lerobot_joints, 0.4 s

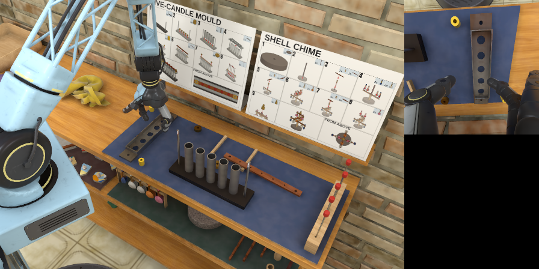R joints -16 45 16 120 -38 19 -44, 557 273 98, 2 0 -100, -30 95 0, 70, tips 0 -48 176, 30 122 159, 0 45 178, -30 123 159. Torso joints 594. Camera 79 -702 1078, 42 58 -70, 82 -57 1
{"j1.pos": -16.0, "j2.pos": 44.7, "j3.pos": 16.1, "j4.pos": 119.5, "j5.pos": -38.1, "j6.pos": 19.3, "j7.pos": -43.6, "grip.pos": 46, "thumb_x.pos": 0.0, "thumb_y.pos": -47.6, "thumb_z.pos": 175.6, "index_x.pos": 30.3, "index_y.pos": 122.0, "index_z.pos": 159.5, "middle_x.pos": 0.0, "middle_y.pos": 45.2, "middle_z.pos": 177.8, "ring_x.pos": -30.3, "ring_y.pos": 122.5, "ring_z.pos": 159.0, "t1.pos": 593.9}

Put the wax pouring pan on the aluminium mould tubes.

{"j1.pos": -19.3, "j2.pos": 48.7, "j3.pos": 15.8, "j4.pos": 117.2, "j5.pos": -40.3, "j6.pos": 18.9, "j7.pos": -44.6, "grip.pos": 46, "thumb_x.pos": 0.0, "thumb_y.pos": -48.1, "thumb_z.pos": 175.6, "index_x.pos": 30.3, "index_y.pos": 125.7, "index_z.pos": 155.8, "middle_x.pos": 0.0, "middle_y.pos": 45.6, "middle_z.pos": 177.8, "ring_x.pos": -30.3, "ring_y.pos": 125.0, "ring_z.pos": 156.6, "t1.pos": 593.9}
